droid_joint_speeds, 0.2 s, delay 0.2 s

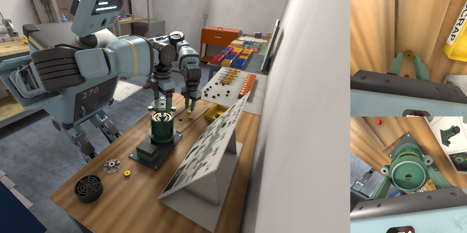R joints 142 11 -99 85 -66 88 -169, 500 -5 209, 0 0 -100, 87 -50 -1, 91. L joints 136 47 -119 102 -82 71 125, 517 270 46, 0 -1 -100, 96 -27 0, 32. Torso joints 379. Base. Camera 821 -518 579, -37 73 -58, 88 47 4

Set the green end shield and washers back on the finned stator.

[-0.06, 0.01, -0.03, 0.06, -0.06, -0.07, 0.04, 0.27, -0.09, -0.01, -0.03, -0.01, -0.08, -0.10, 0.33, 0.71, 0.000, 0.000, 0.000, 0.00]
